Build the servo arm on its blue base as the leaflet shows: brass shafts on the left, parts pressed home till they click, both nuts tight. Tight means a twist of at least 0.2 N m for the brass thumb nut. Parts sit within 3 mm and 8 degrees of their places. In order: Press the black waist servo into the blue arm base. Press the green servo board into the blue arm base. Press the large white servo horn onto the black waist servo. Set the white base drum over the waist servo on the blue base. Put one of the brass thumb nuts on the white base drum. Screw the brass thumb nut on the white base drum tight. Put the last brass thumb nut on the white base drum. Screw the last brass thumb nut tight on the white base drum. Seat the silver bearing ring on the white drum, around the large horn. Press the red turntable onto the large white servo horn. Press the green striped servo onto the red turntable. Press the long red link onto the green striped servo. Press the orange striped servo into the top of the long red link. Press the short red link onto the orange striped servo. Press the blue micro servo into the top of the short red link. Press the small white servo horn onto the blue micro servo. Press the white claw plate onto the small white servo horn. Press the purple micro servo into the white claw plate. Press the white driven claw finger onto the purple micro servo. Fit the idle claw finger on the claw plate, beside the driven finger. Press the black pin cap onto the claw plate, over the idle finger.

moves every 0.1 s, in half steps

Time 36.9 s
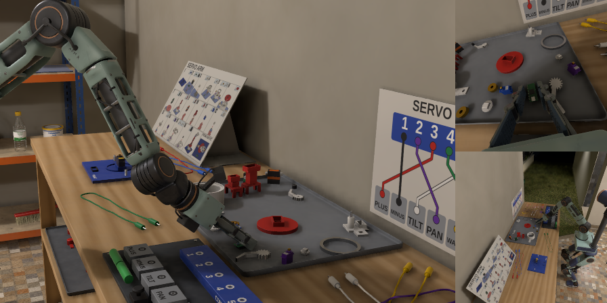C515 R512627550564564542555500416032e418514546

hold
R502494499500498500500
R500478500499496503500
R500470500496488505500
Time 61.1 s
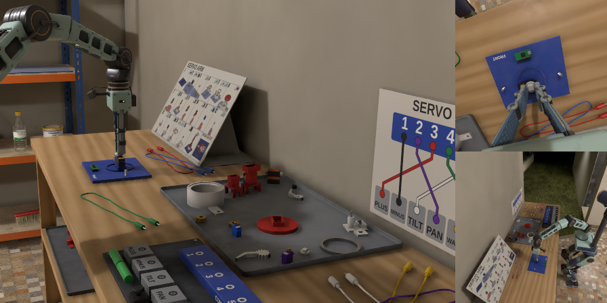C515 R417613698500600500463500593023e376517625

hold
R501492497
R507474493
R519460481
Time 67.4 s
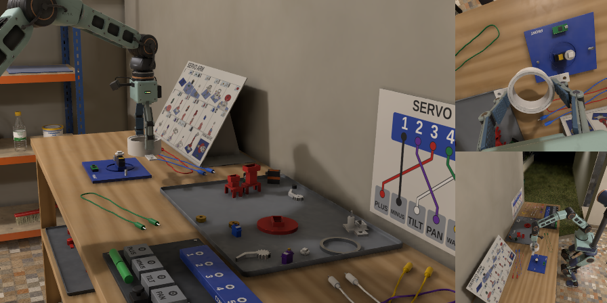C515 R438602676500600500461500592099e384507611

R417500586500502500500
R416504584
R421510581
R438524563
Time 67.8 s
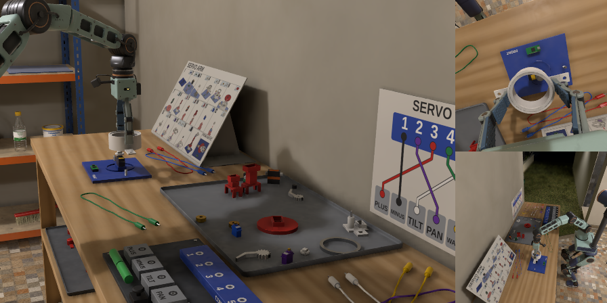C515 R420604693500600500462500592099e377512620

R457540544
R481544522
R494540506
R500530500
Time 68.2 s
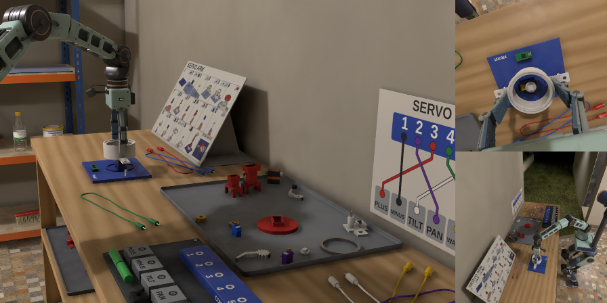C515 R416613697500600500462500592099e375517624

R501520497
R500508500
hold
hold
hold
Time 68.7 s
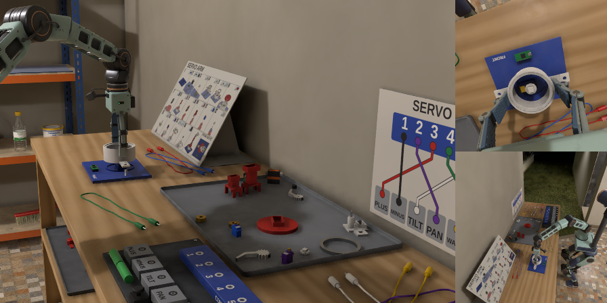C515 R416614698500600500462500592099e376518625

R502502499500502500500
R502506499
R500510500500502500500
R500510500
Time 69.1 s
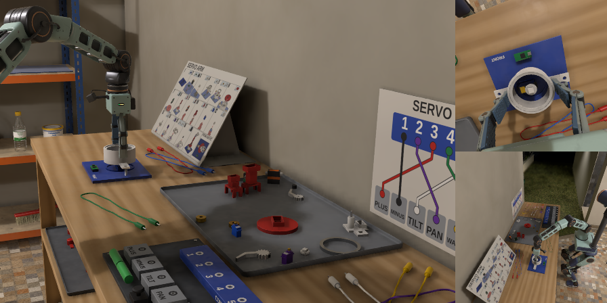C515 R416616697500600500463500593099e376518625

R500508500
R500508500
R500510500
R502512499
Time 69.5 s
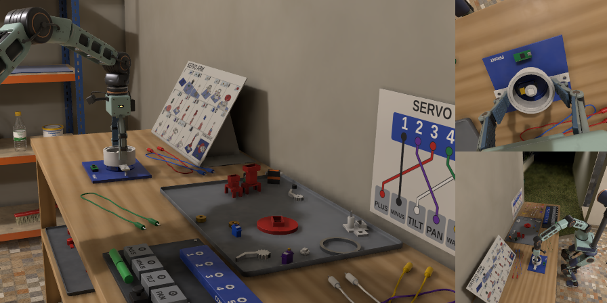C515 R416617697501600499463501593099e376519625

R500500500
hold
hold
hold
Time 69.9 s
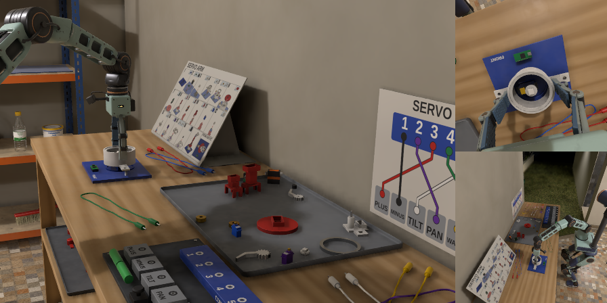C515 R416617697500600500463500593099e376519625

R501500502
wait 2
R501496502
R501494502
R502494499
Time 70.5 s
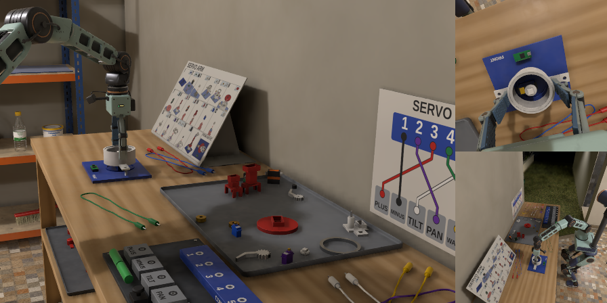C515 R417616698500600500463500593099e376518625

hold
R500498500
hold
hold
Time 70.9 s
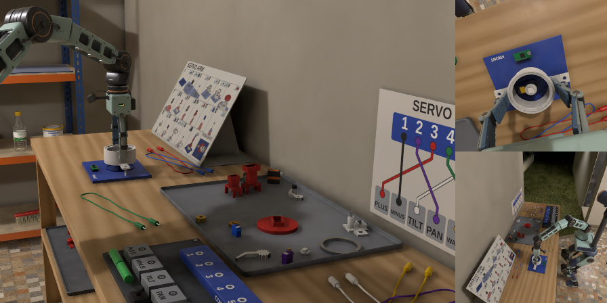C515 R417616698500600500463500593099e376518625

R500504500500498500500
R501508502
R501512502500498500500
R503512501
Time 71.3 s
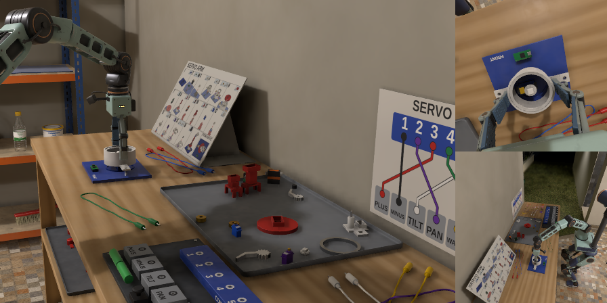C515 R417617698500600500462500592099e376519625

R502512499
R502510499
R502510499
R501510502
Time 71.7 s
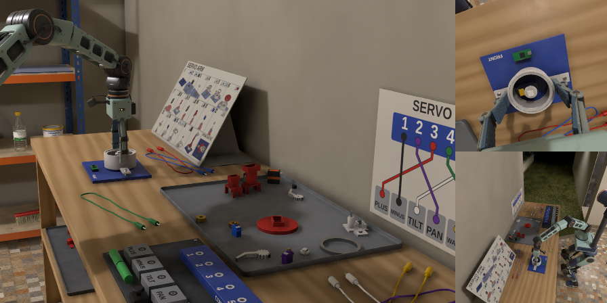C515 R417620698500600500462500592099e377520626

R501510502
R501510502
hold
R500500500500500500500
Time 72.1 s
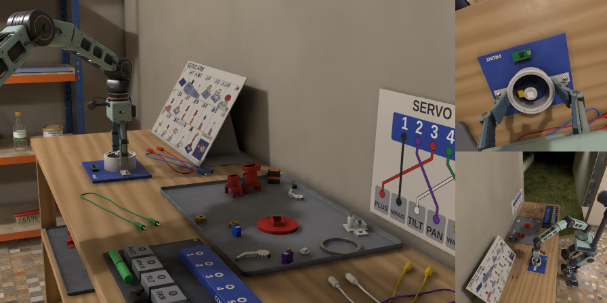C515 R417621698500600501462499592099e377520626

hold
hold
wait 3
R502500499499500498510
hold
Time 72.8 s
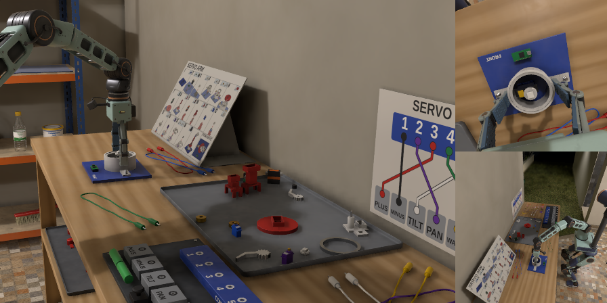C515 R417621698500600500462500592100e377520626

hold
hold
R498498501
R500482500
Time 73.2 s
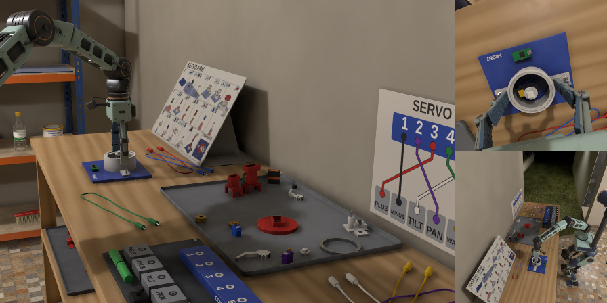C515 R417621698500600500462500592109e377520626

R502460499
R515452479
R531456452
R549466424
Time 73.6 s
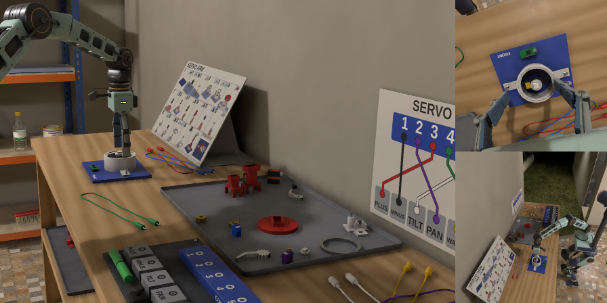C515 R420612693501600500462500592109e377514622

R560474405501500502487
R565484397
R565488397498500501467
R565490397
